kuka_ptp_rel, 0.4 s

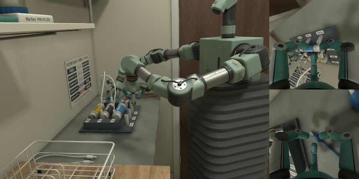R joints 74 68 -100 50 144 -52 139, 554 -615 32, 50 18 -85, -80 -28 -53, 29, tips 0 -23 132, 20 11 132, -19 11 132. L joints 72 4 -60 79 -136 115 103, 504 -104 174, -13 -41 -90, 28 86 -43, 32, tips 0 24 133, 21 -13 132, -21 -13 133. Torso joints 444. Base. Camera 777 1004 552, -23 -93 -27, -96 26 -6

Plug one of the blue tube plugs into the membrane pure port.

R: PTP_REL {A1 -4.30, A2 -1.12, A3 3.57, A4 -2.11, A5 2.34, A6 0.27, A7 -3.82}
R: GRIP(20.2)
R: SET_thumb({thumb_x 0.0, thumb_y 0.1, thumb_z 0.4})
R: SET_index({index_x -0.8, index_y -0.4, index_z 0.0})
R: SET_middle({middle_x 0.8, middle_y -0.4, middle_z 0.1})
